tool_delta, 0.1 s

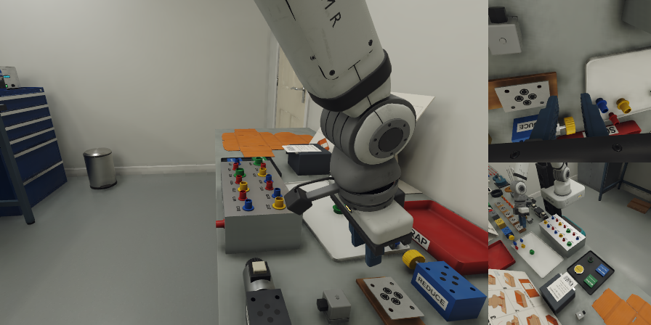R 191 253 313, 29 92 26, -21 -21 96, 27. Base. Camera 1114, 0 34 94, 100 -1 0

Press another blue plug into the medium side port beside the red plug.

R464515516509517502500 B500500500
